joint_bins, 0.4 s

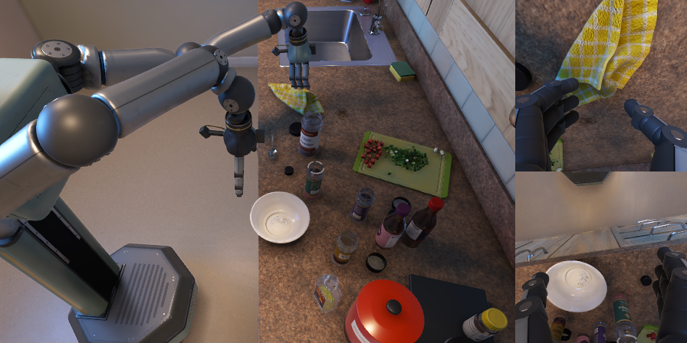R joints 122 -9 -117 70 -70 40 79, 553 84 163, 0 0 -100, 0 100 0, 126, tips 0 -75 145, 23 74 147, 0 74 147, -23 74 147. L joints 70 28 22 33 -36 -97 -102, 720 560 99, 20 -2 -98, 23 97 2, 55, tips 0 38 145, 23 -35 147, 0 -35 147, -23 -35 147. Torso joints 736. Camera 651 -460 828, -7 62 -78, 100 8 -2

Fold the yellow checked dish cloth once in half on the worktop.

128 128 128 128 128 128 128 255 128 128 128 128 128 128 128 128 128 128 128 128 124 127 109 137 102 128 107 114 128 128 128 128 128 128 128 128 128 128 128 128 128
